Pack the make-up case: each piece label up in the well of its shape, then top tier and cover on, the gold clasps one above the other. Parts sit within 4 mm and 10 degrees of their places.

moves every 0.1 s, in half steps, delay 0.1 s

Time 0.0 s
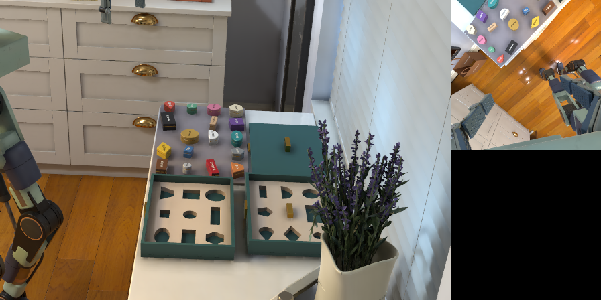C530 R447670713499600500452500413138e375561680

hold
B502499502
B507495507
B514489515
B521484522
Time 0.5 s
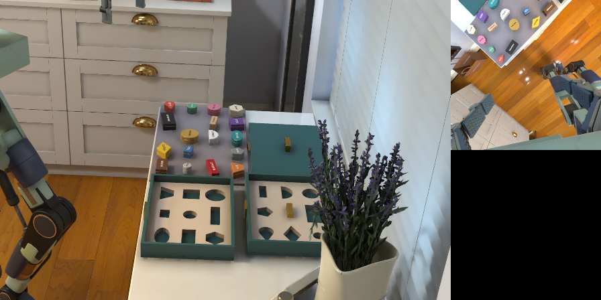C530 R448670712500600500454499411138e377561677

B527479529
B532475535
B538472540
B542469544
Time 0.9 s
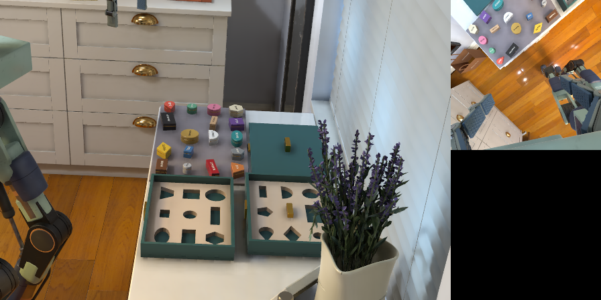C530 R451670707500600500463499407138e384561665

B545467547
B546466549
B546466550
B546467549
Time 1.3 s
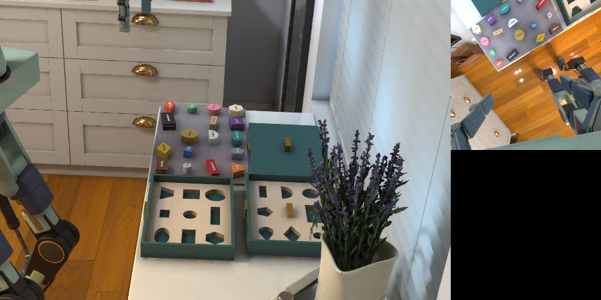C530 R458670700500600500477499403138e397561650

B546467548
B543469545
B538472541
B534475537
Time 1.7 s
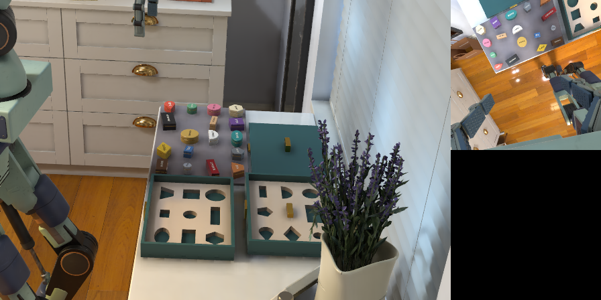C530 R464670695500600500489500401138e409561639

B528479530
B522483524
B516487518
B509493510
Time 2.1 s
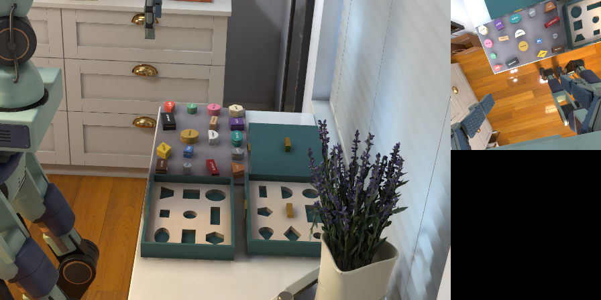C530 R469670692500600500498500400138e421561630

hold
hold
hold
hold
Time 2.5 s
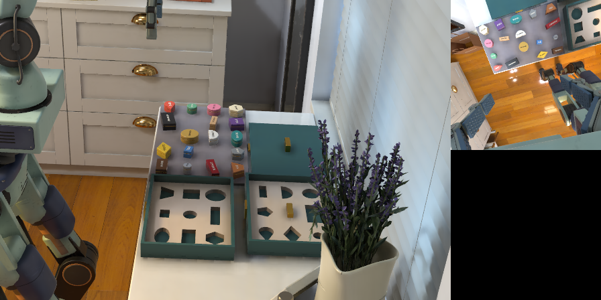C530 R469670692500600500499500400138e421561630

hold
hold
R510506484500496500460
R521514462500492500460
R537528435502486498460
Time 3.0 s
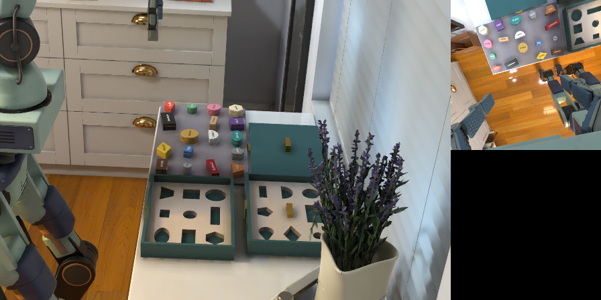C530 R471671689500600499502499400133e421561629

R549540417500478498460
R554554405500472500460
R554566404500466500460
R551576409498466500460
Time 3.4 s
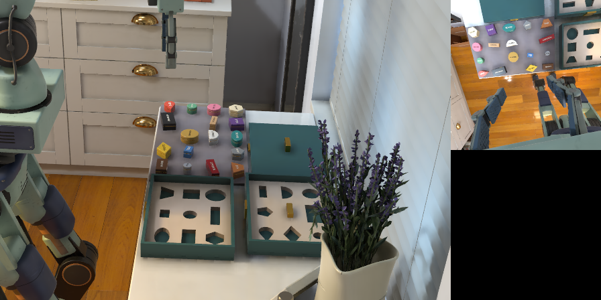C530 R481681671500600501519501402086e423561626

R547586418498464500460
R542600430498464498471
R534608440498468498500
R525614454498474498500
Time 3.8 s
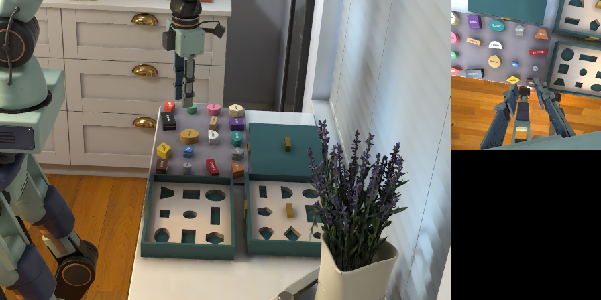C530 R491704653499600500546500411035e442568623

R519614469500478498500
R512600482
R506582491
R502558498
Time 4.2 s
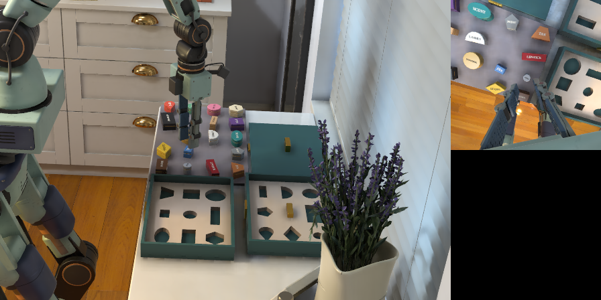C530 R494725648499600500555501416035e458579624

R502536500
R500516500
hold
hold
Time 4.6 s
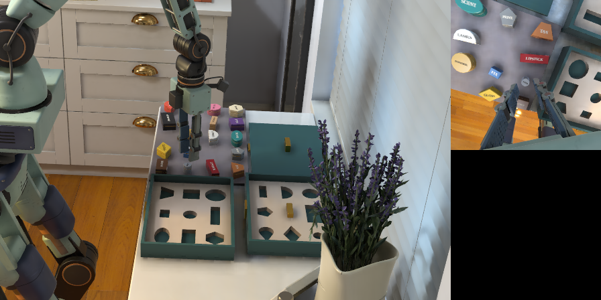C530 R494730648500600500555500416035e461582626

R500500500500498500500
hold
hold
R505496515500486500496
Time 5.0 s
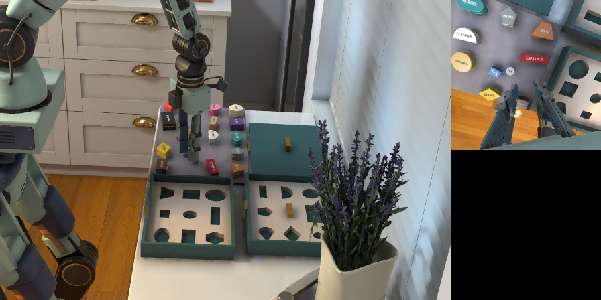C530 R494730648500600500556500417035e461582626

R508492528500470500500
R510498539498458500500
R511506541500452500500
R508514530500464500500
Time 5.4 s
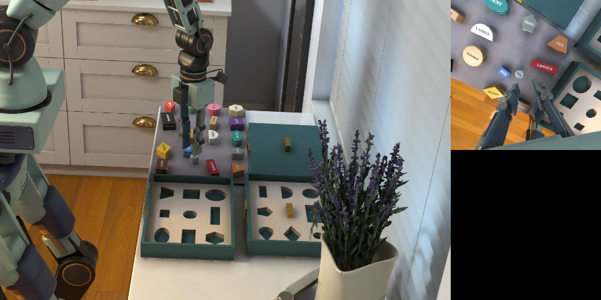C530 R496730655500600500577500436031e463584628

R505516515500480500500
R501512504500490500500
hold
hold
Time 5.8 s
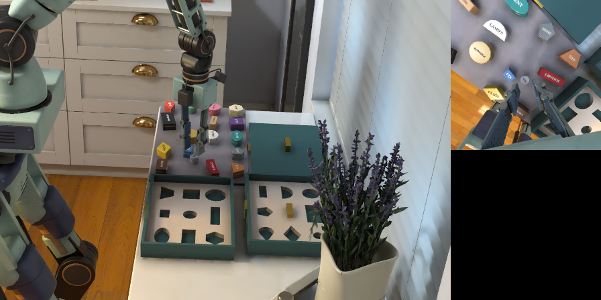C530 R496733657499600500583500444031e465586629

hold
R502498502500486498500
R503498505500472498500
R503500505500466500500
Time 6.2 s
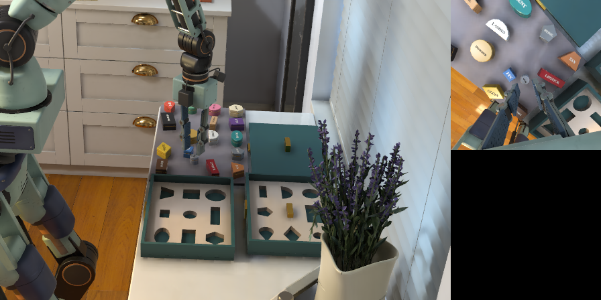C530 R497732658500600500588500453031e465586628

R503502505500466500500
R503500503500466500500
R501502504500466500500
R501510504500466500500
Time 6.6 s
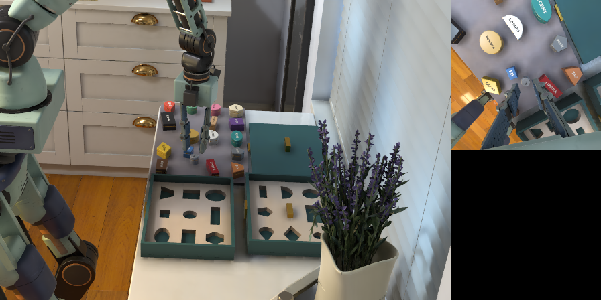C530 R497732658500600500597500477031e466587626

R501520504500468500500
R502528502500482500500
R500530500500494500500
R500520500
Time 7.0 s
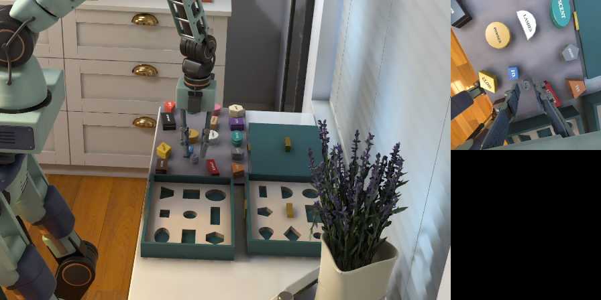C530 R497737659500600500600500492031e469590626

R500508500
R502502500
hold
R500500500
R498500500500500500485
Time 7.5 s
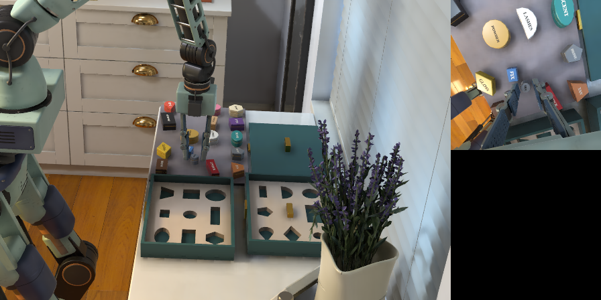C530 R498739659500600500600500493031e470592627

hold
hold
hold
R500496500
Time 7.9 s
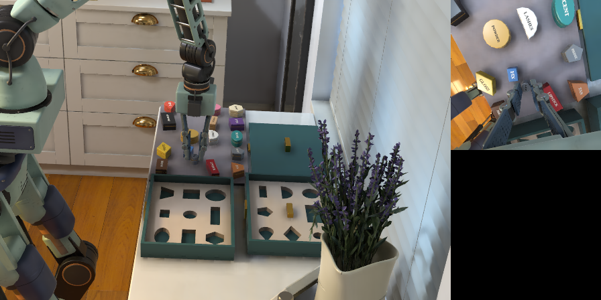C530 R497739659500600500600500493021e470592627

R500480500
R502460498500500500495
R511448488
R522446476500498500500
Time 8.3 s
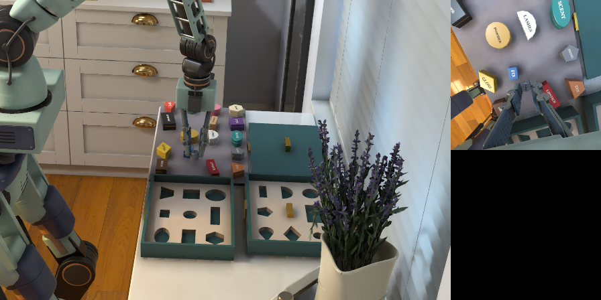C530 R498733659500600500600500493021e467587623

R543460454500496500500
R562480432500494500500
R573494420500492502500e518524428
R575500420500492500500
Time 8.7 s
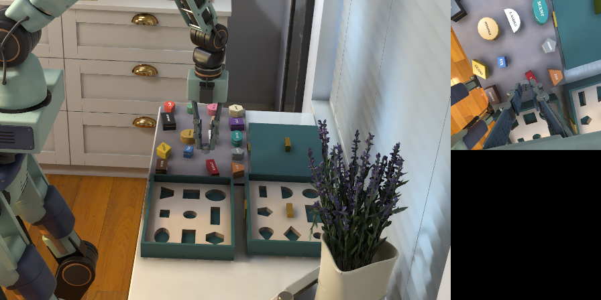C530 R508726647500600500600500496021e467588610

R576500419500492500500
R573500420500492498500
R575500420498492498500
R576500419498492498500
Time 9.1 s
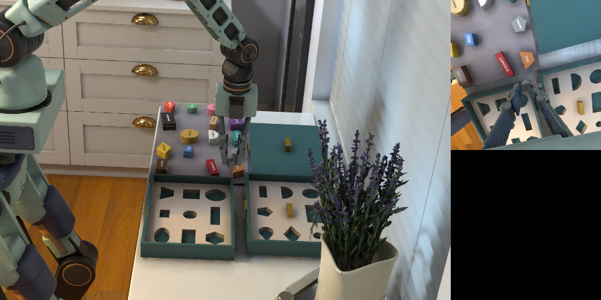C530 R524726630500600501600500503021e471595598

R576500419498492500500
R574500418498492500500
R573500420500492498500
R575500420500490498500
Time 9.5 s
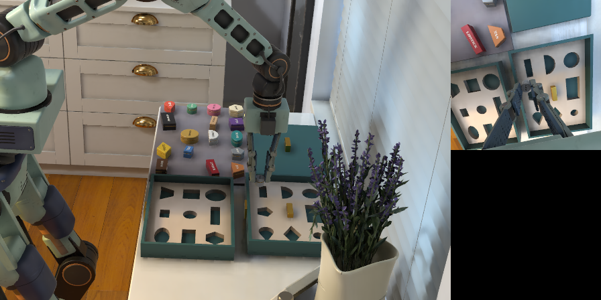C530 R541726612499600500600501509021e475605589

R575500420498492498500
R575502420498492498500
R576502419498492498500
R571504422498494498500
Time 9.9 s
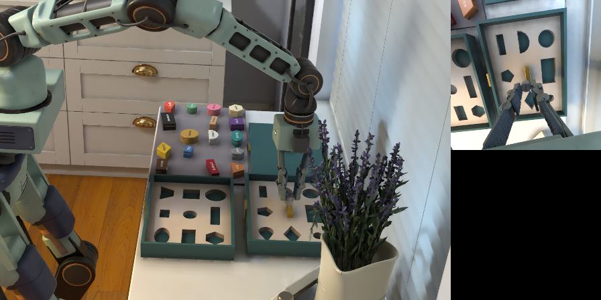C530 R557726595499600501599501516021e480619585

R562516434498496498500
R548528451498496498500
R526532473
R510528490
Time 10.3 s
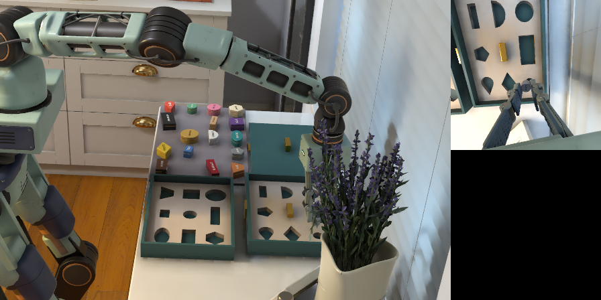C530 R568729583499600501598500519021e484634586

R504516499
hold
hold
hold
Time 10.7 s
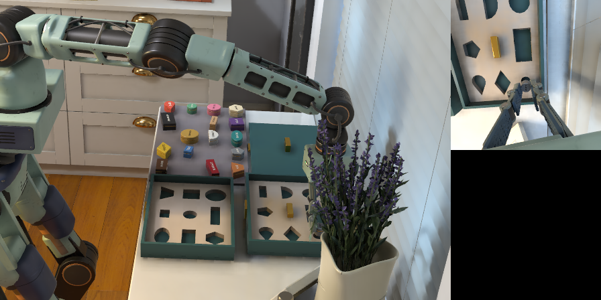C530 R569733581500600500598500519021e485638587

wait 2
R499502504
R499506506500498502500
R501510504
R502512502500500500500
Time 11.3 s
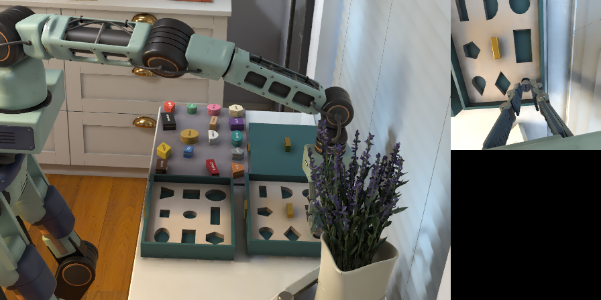C530 R569734582500600500598500520021e486639588

R500510500
R498508500
R500510500
R500510500
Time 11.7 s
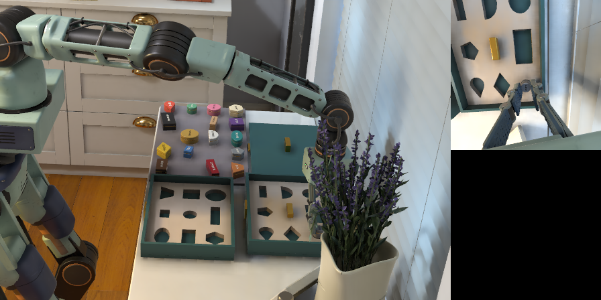C530 R569736582500600500598500520021e486640588

R500510500
R500508498
R500506500
hold
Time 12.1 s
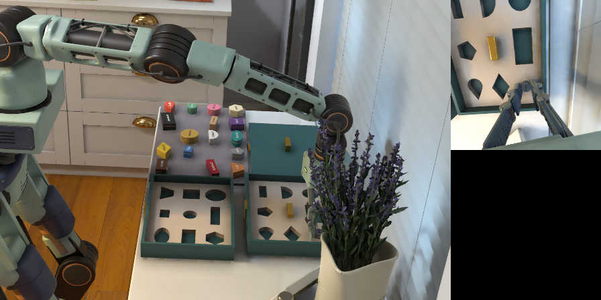C530 R569738582500600500598500520021e486642588

hold
hold
R500500500500500500510
R500500500500500500507
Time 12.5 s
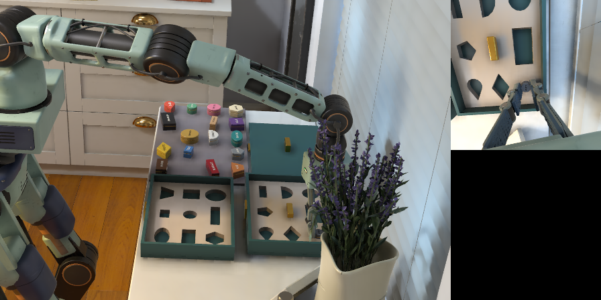C530 R569738582500600500598500520022e486641588

hold
hold
R500492500
R500474500
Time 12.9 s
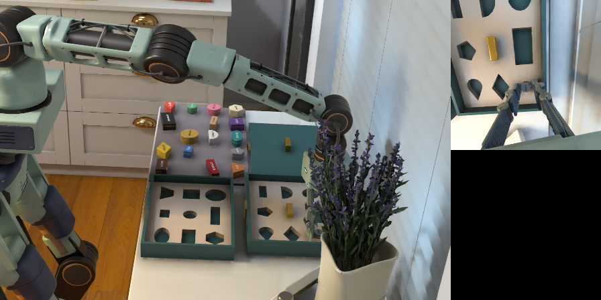C530 R569738582500600500598500520028e486641588

R494460507500500500506
R478462524
R461474545
R442486565500498500500e473416484
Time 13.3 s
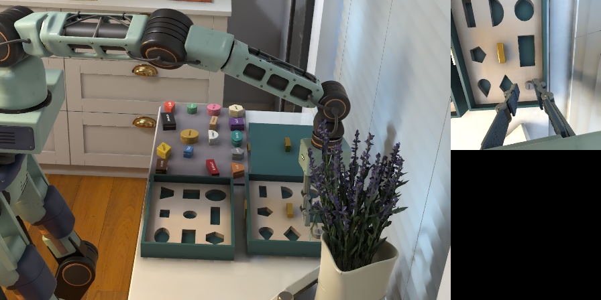C530 R565730587500600500598500520034e483628586

R430494577
R424498581
R422500583
R422500583
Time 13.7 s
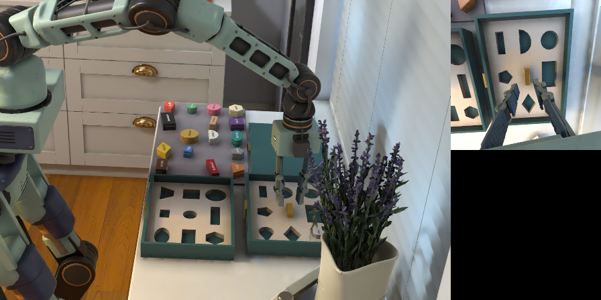C530 R549730604501600500598499521034e477611587

R424500583502498502500
R424500583
R424500581
R424500583
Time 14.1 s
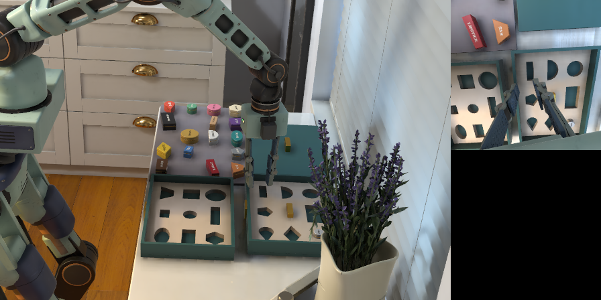C530 R533730622501600500598499521034e474600594

R424500583
R427500580500498502500
R430502575
R438506566
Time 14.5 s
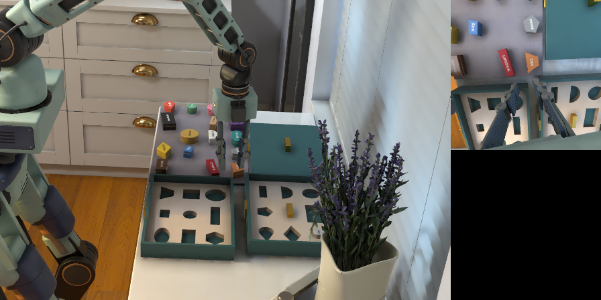C530 R517730639501600499598500522034e471593606

R451510553
R473514531
R486514515
hold
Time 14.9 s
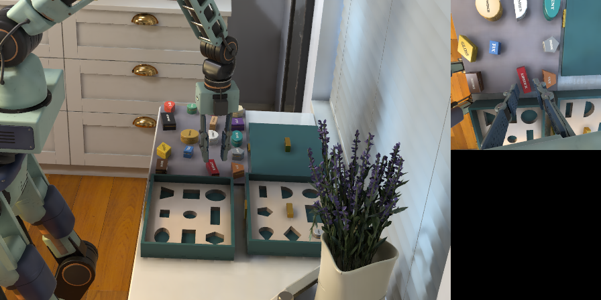C530 R509732647500600499598500522034e471592612

R500500502502500500500
R500500500
hold
R500504500
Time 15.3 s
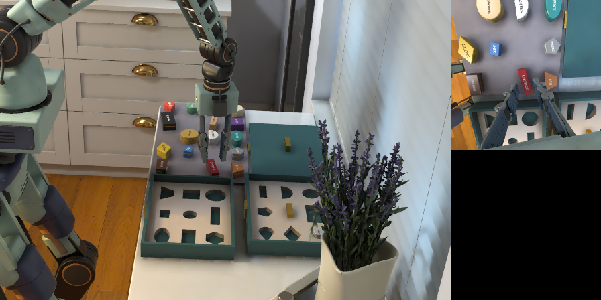C530 R509733647500600500598500522034e471592611

R500514502500498500500
R498524502
R498530502500498500500
R500526500
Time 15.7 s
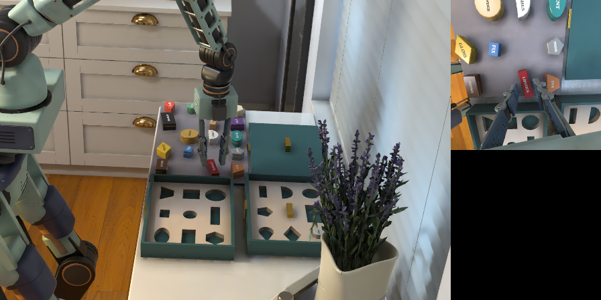C530 R509736648500600500597500523034e473594612

R500516500
R500508500
hold
hold
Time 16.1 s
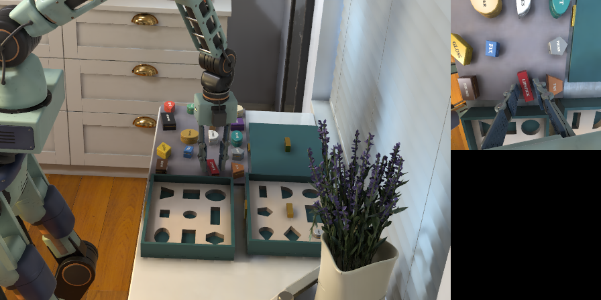C530 R509739648500600500597500523034e474596613

R500498500500500500480
hold
R500500500
hold
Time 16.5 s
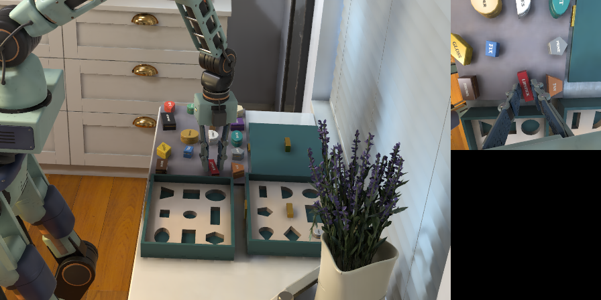C530 R509739648500600500597500523020e474596613

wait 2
R500498500
R500484500
R500466498
R500452492500502500500
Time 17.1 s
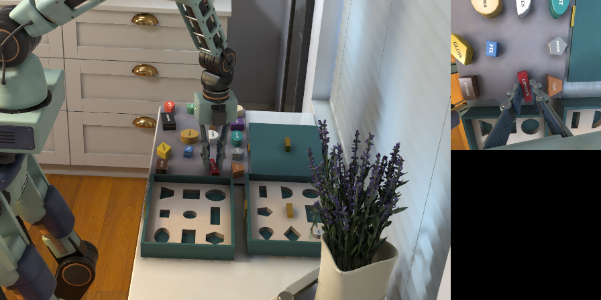C530 R509738648500600500597500523019e474595613

R500448480500504500500
R502458453500506502500e475476456
R504474425500508502500
R506490407500512500500
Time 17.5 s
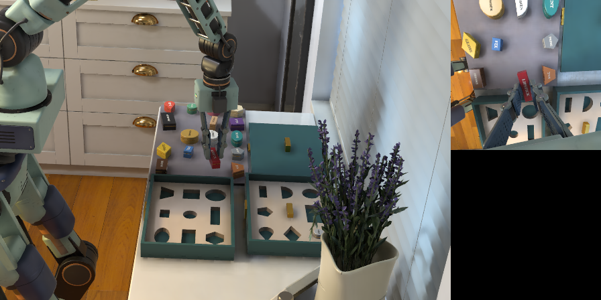C530 R509727641500600500598500520019e467588604

R506496399500514500500
R505500397500514500500
R507500397500514500500
R506502399498514500500
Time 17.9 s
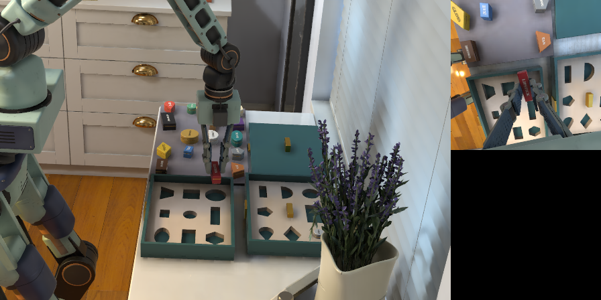C530 R510726619500600500599500510019e462587592

R505508405498512500500
R505520421498508500500
R504530444500506500500
R502532472
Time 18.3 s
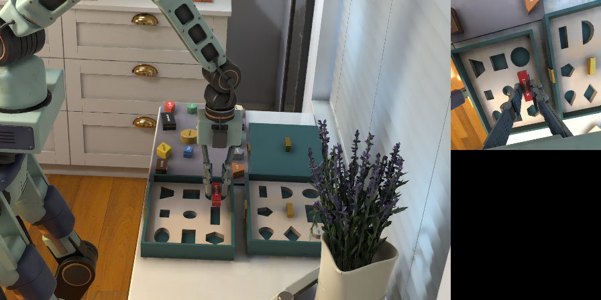C530 R512729600500600500600500502019e461590583

R500528490498502500500
R500516498
hold
hold
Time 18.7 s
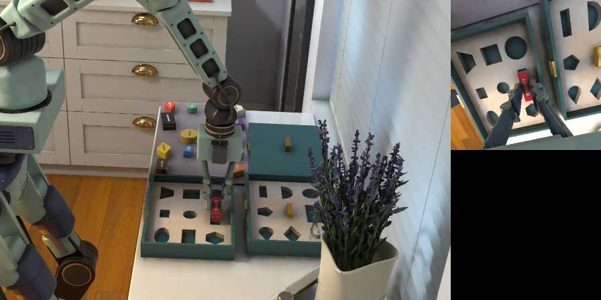C530 R512734598500600500600500501019e463592583

R498500500
R498504502
R498506502502502500500
R500508502
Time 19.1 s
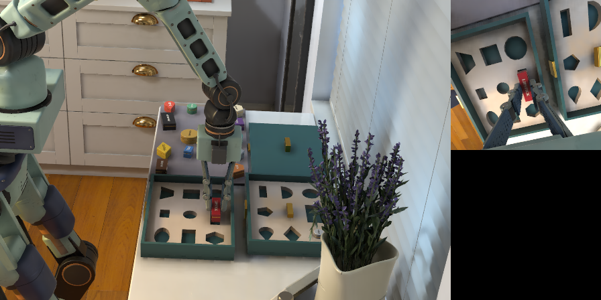C530 R511735598500600500600500500019e463593583

R500510500500500500500
R500510500
R500508500
R500508500
